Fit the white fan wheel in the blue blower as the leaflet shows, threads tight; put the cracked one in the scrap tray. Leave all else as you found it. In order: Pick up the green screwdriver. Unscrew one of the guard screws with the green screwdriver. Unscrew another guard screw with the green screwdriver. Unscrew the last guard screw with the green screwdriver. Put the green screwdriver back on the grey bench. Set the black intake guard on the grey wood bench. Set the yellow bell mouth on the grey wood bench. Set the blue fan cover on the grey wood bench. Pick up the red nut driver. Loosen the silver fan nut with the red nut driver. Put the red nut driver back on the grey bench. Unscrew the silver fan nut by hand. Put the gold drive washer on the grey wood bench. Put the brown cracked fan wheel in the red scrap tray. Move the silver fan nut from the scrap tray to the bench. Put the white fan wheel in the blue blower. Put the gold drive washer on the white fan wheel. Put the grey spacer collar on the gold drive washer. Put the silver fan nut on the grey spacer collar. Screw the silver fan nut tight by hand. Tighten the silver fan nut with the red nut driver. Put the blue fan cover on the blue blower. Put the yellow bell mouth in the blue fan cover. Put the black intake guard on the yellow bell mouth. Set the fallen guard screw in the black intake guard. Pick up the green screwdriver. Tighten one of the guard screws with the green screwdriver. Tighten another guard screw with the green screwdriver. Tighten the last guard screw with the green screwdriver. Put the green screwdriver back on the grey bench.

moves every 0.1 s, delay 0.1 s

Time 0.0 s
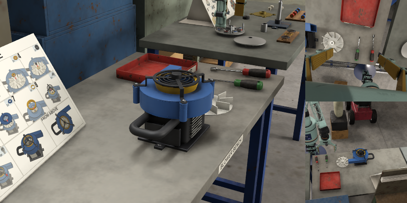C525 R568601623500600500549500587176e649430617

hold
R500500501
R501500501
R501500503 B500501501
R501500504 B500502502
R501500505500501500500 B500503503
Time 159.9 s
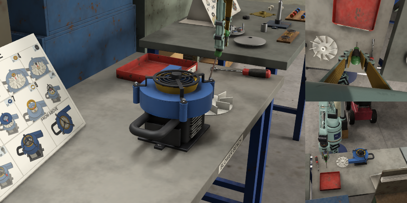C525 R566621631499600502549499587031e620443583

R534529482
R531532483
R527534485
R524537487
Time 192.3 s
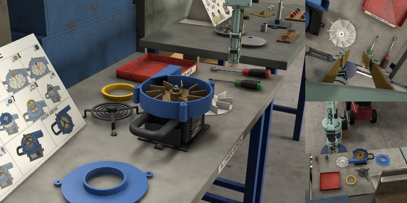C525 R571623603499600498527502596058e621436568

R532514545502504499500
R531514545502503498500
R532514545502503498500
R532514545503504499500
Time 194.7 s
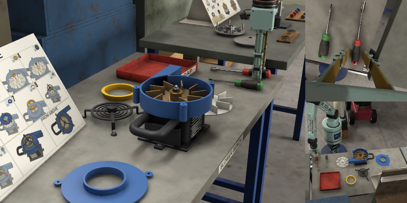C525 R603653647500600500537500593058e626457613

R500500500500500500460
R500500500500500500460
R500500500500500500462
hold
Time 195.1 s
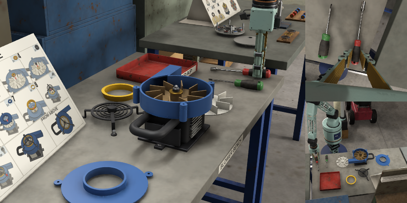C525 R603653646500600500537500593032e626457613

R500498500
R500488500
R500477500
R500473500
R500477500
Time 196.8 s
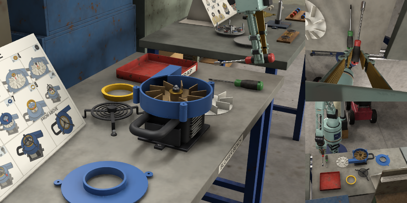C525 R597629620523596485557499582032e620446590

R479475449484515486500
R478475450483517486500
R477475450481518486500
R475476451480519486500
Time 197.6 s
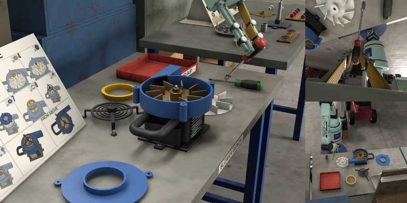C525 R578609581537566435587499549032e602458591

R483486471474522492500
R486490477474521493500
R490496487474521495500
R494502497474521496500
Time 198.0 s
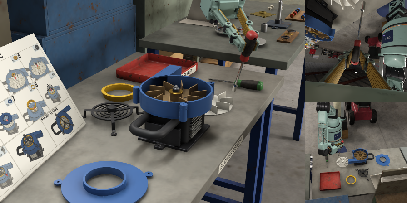C525 R571603568522537410597501524032e597471604

R498508507474521498500
R499514513475520499500
R500521513482515499500
R501525508490509499500
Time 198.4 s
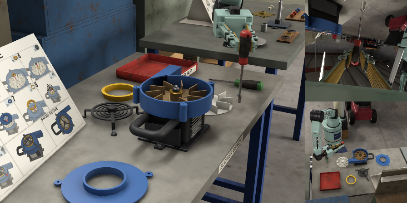C525 R569606570496502400600502496032e597492626

R501517502497503499500
R500507500
hold
hold
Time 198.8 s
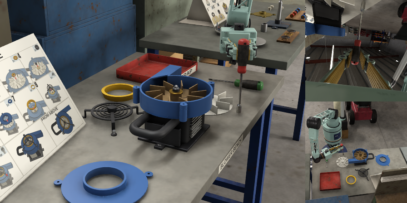C525 R569613572488492401599500488032e597505635

R500500500500500500500
R500502500
R500505500
R500506500
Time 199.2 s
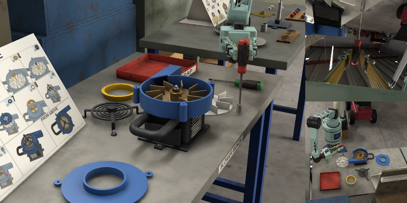C525 R569613572488493401599500488032e597504634

R500506500
R500506500
R500500500
hold
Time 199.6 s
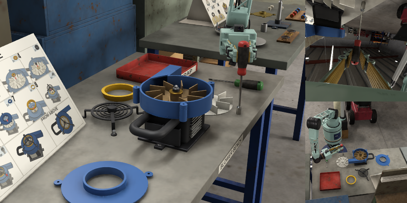C525 R569614572488492401599500488032e596506635

hold
hold
hold
hold
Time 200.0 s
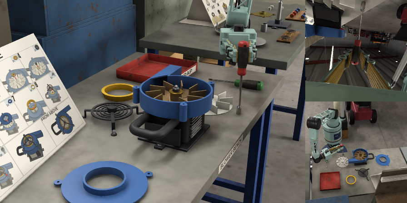C525 R569614572488492401599500488032e596506635

R500502500
R500503500
R499504500502500500500
R499503500505500499500
R499503499510500499500
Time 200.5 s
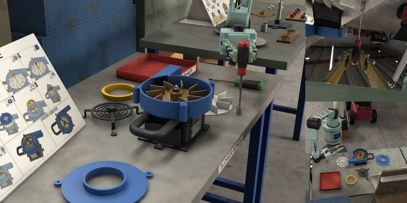C525 R569614572488493401599500488032e596506635

R500503500514500499500
R500503500517500499500
R499503500519500499500
R499503499520500499500
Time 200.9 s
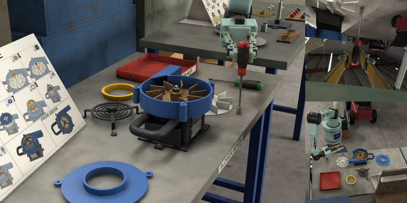C525 R570614571488510401599499488033e600494630

R499503500520500498500
R500503500520500498500
R500503500520500499500
R500503499519500499500
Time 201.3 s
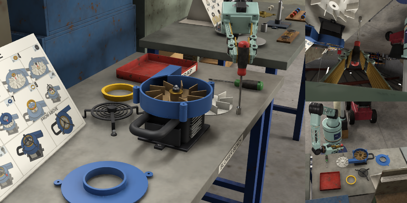C525 R569613571489537408599499488032e606475618

R499503499519500498500
R499503499519500498500
R499503499520500498500
R500503499520500498500
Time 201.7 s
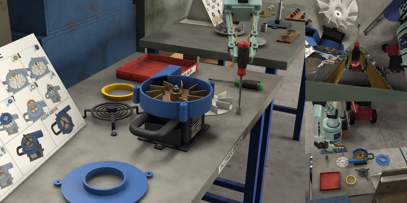C525 R569613571491559420599500488031e612458603

R500504499520500498500
R500504499520500498500
R500504499520500498500
R500505498520500498500
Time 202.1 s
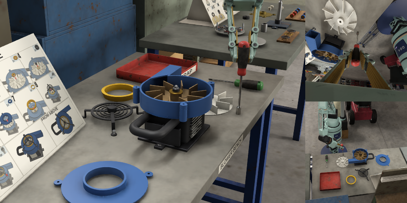C525 R569612571493579438599499488031e618445586

R500505498520500499500
R500506498520500498500
R500506497520500498500
R499506497520500497500
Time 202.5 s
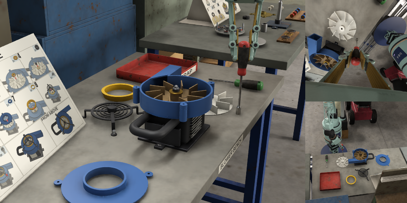C525 R569612570495592461599500488031e624435569

R500506497520500498500
R500507498517499498500
R500507498513499499500
R499507499508500500500
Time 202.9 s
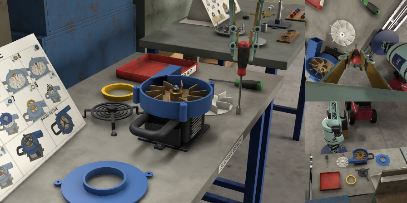C525 R569612569498599483599500488031e628430555

hold
hold
hold
R500492495504500500500
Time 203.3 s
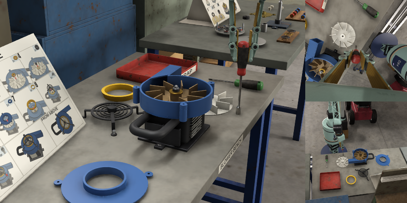C525 R569612569499599487599500488031e628429552

R500479490507500499500
R500471484509500499500
R498475486509500499500
R499486490505500499500
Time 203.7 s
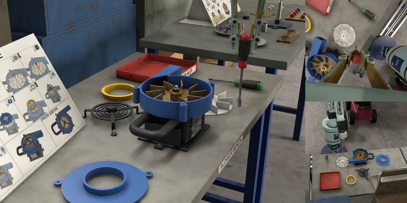C525 R568603565499600497599501488031e635425544

hold
hold
hold
hold
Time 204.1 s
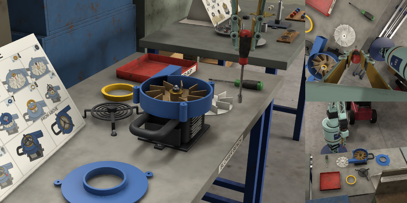C525 R568601563500600500599500488031e637424540

R490487494500507500500
R480473487500514500500
R473462482500520499500
R469460480500522500500
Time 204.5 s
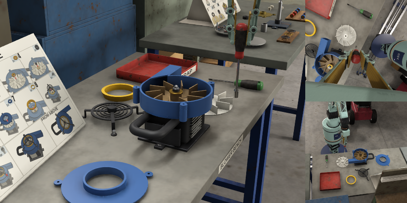C525 R563594560500600500597500475031e639423538

R467458479499524500500
R465458478499525501500
R461464476499527501500
R458471473499530502500
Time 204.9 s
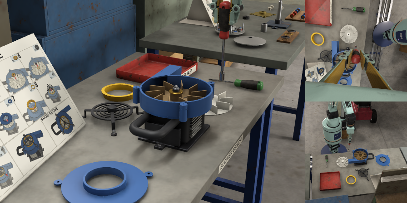C525 R549577552501600501582500443031e642422533

R453481471499533502500
R452488469498535503500
R450493468498536503500
R453495470499534503500
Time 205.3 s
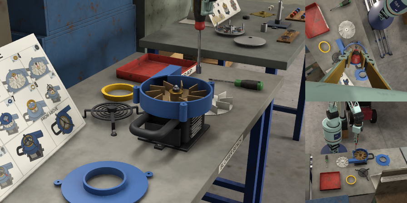C525 R530569540500600501546501411031e633424529

R465505478499525503500
R480516488499514503500
R492514495498506503500
hold
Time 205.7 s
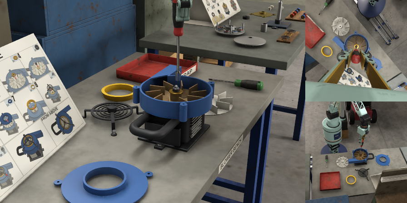C525 R518572532499600501516501401031e622429526

R501500500
hold
hold
hold
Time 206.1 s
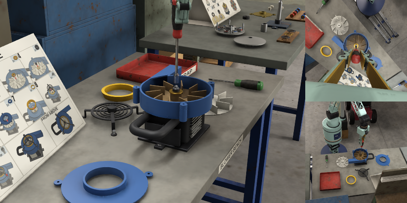C525 R518573532498600500516500401031e622429526

hold
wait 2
R500503500500498500500
R500505500500496500500
R500506500500495500500
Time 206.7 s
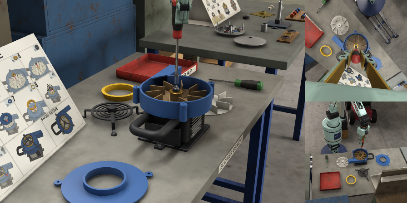C525 R518573532498600500518500402031e622429526

R500504500500495500500
R500504500500496501500
R500503500500494501500
R500502501500488500500
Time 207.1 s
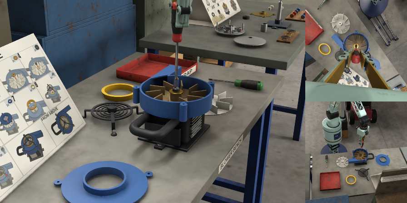C525 R518575532497600500524500403031e621429526

R500503501500481500500
R500503501501477500500
R500503501501476500500
R499503501501482500500
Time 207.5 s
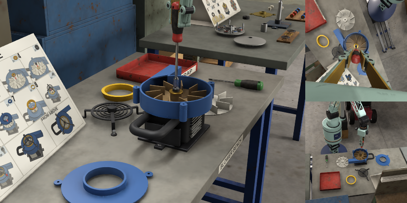C525 R518575532497600499550500413031e621429527

R499503501501488500500
R500503501501491500500
R500503501501492500500
R500503501501492500500
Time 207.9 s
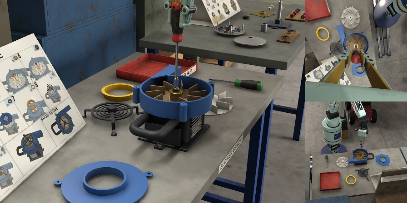C525 R517575533498600498564500423031e620430527

R500503500501491500500
R500503500501486500500
R499503501501481500500
R500503501500483500500
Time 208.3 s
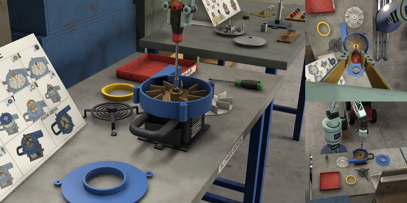C525 R517575533498600498576500435031e620430527

R499503501500488500500
R500503501500491500500
R500503500501492501500
R500503500501492501500
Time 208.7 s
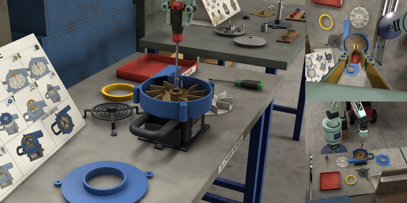C525 R517575533499600498586500450031e619430528

R499503500500491500500
R499503501500485500500
R500503501500479500500
R500503500500476501500
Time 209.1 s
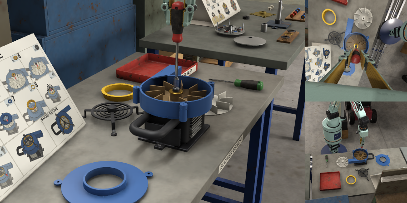C525 R517575533499600497594500466031e619430528

R500503500500476500500
R499503499500476500500
R498503499500476500500
R497503499500476501500
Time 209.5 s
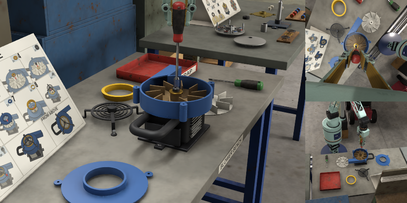C525 R517575533500600497600500500031e618431528

R497503500500477501500
R497503501500482501500
R498503502500488501500
R499503502500492501500
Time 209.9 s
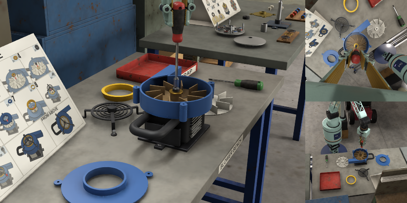C525 R516575533501600497596500529031e617431528

R500503501500492501500
R500503501501492501500
R500503501501491501500
R502503501500486501500
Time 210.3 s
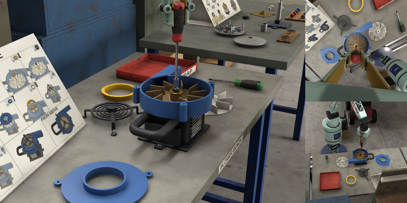C525 R516575533501600497592500540031e617431528

R502503500500480501500
R502503499501476500500
R501503497501476500500
R499503497500476499500
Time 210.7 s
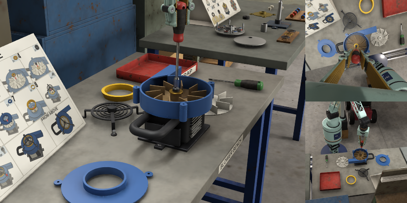C525 R516575533501600497576501564031e617431528

R497503497500476500500
R496503499500475500500
R497502500499475500500
R499502502499476501500
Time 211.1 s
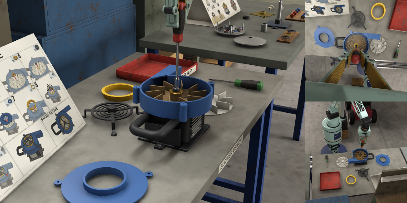C525 R515575532503600499550499587031e615432527

R500502502499476501500
R502502501500476501500
R502503499500477500500
R502502499500486500500
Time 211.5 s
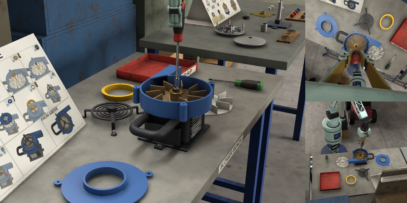C525 R516575533503600499517501598031e616432527

R502502499500495500500
hold
hold
R500499500
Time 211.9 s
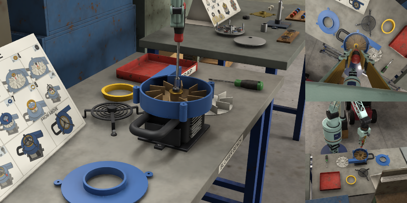C525 R516575532502600499509501600031e616432527

R500496500
R500492500
R500489500500501500500
R500490500501510501500
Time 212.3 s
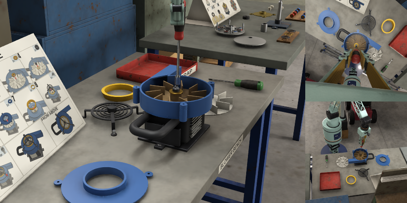C525 R516573532502600499509501600031e617431527

R501493500501521502500
R501496499501531502500
R501497500501537501500
R500498500500539500500
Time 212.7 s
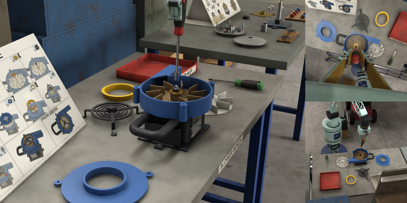C525 R516571532500600500542500591031e620430526

R501498500500539500500
R501498500500540500500
R501498499500540500500
R501498500500540500500
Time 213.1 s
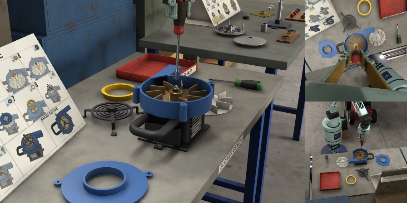C525 R517570532500600500585500553031e621430526

R501498500500540500500
R501498500499540500500
R500498500499541500500
R501498500499540500500
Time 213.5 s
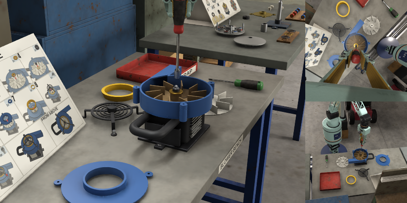C525 R517569532500600500600500497031e621429526

R501497500500540501500
R501498500500540501500
R501498499500540501500
R501498500500540500500
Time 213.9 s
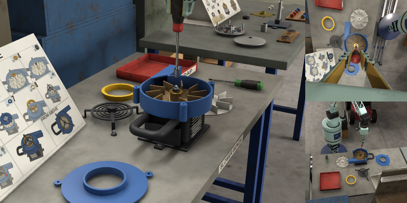C525 R517568532499600500582501442031e622429526

R501497500500541500500
R501498500499540501500
R501501500499537501500
R501509500500527501500
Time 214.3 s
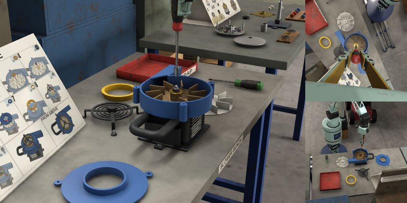C525 R518568532498600500536501407031e624428526

R500516500500515500500
R500514499500506500500
R500506500500502500500
hold
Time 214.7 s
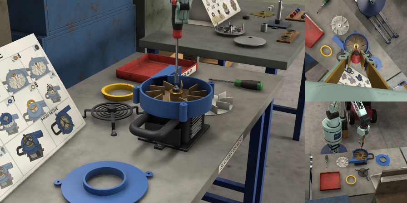C525 R518573532498600500516501401031e622429526

hold
hold
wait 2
R500499500500501500500
hold
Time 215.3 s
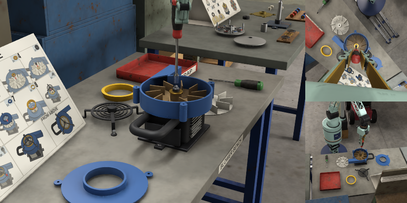C525 R518573532497600500516501401031e622429526

hold
hold
R501503500500498500500
R501506500500496500500
R500507500500495500500
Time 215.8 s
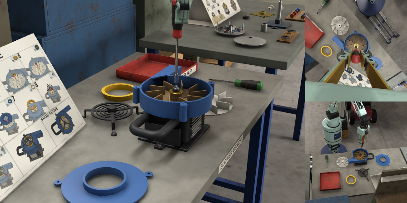C525 R518573532498600500516501401031e622429526

R500505500500495500500
R500503500500495500500
R500503500500494500500
R500503500500488500500
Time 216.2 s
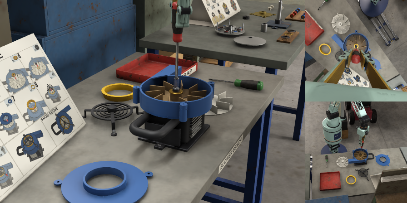C525 R518575532498600500524501403031e621429526

R500503501500481500500
R500503501500477500500
R500503501500476500500
R499503500500475499500
